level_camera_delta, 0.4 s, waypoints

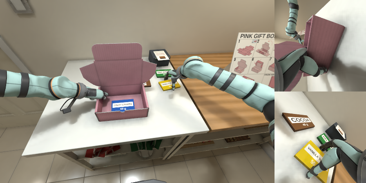R 200 446 475, -1 100 0, -29 0 96, 79, tips 12 -6 104, 18 85 105, 3 85 105. L -166 439 352, 2 87 50, -100 6 -6, 5, tips 13 -28 104, 18 -45 105, 4 -46 104. Base. Head -8 38. Camera 1322, 2 74 67, 100 -2 0

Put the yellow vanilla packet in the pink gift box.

R500507500500500500494t500505500i500495500m500493500 L500500500501500500495t501489497i499508497m499502499 B500500500
